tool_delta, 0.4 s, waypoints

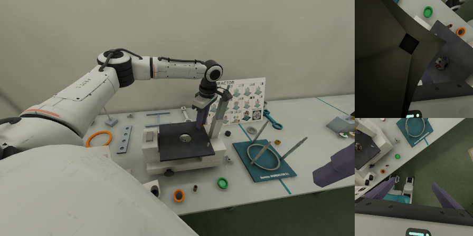R 288 195 36, 0 100 0, 81 0 -59, 128. L 117 413 415, 0 100 0, -66 0 -75, 32. Base. Head 36 42. Camera 1356, 0 67 74, 100 0 0

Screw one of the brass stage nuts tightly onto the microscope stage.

R500500500500500500500 L499500501500500405500 B500500500
